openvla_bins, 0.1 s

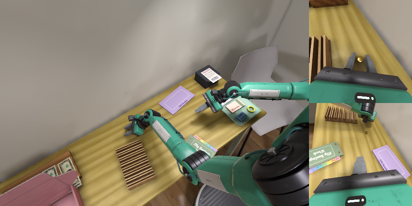R 233 42 1043, -72 52 46, -42 -85 31, 0. L -160 161 1106, -72 43 55, -2 -80 60, 32. Base. Camera 983, -6 -60 -80

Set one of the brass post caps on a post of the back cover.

128 128 128 128 128 128 0 128 128 128 128 128 128 0 128 128 128
